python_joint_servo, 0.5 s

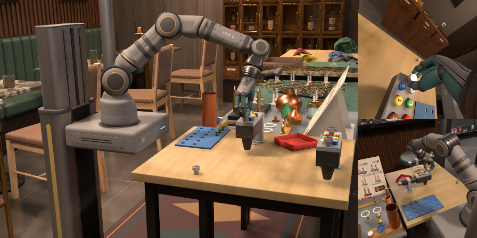R joints -24 40 -16 73 -22 87 123, 517 16 140, 0 0 -100, -31 -95 0, 20, tips 14 22 105, 20 54 106, 5 54 105. Torso joints 519. Base. Camera 857 -1341 488, -38 89 -25, 92 38 -3
arm.servo_j([-0.427, 0.703, -0.281, 1.275, -0.376, 1.515, 2.151])
arm.gripper.move(0.020)
arm.move_thumb(0.014, 0.022, 0.105)
arm.move_index(0.020, 0.054, 0.106)
arm.move_middle(0.005, 0.054, 0.105)
torso.move(0.519)
base.move(0.000, 0.000, 0.000)

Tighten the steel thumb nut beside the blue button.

arm.servo_j([-0.438, 0.668, -0.275, 1.327, -0.412, 1.461, 2.101])
arm.gripper.move(0.027)
arm.move_thumb(0.013, 0.019, 0.105)
arm.move_index(0.020, 0.059, 0.105)
arm.move_middle(0.005, 0.059, 0.105)
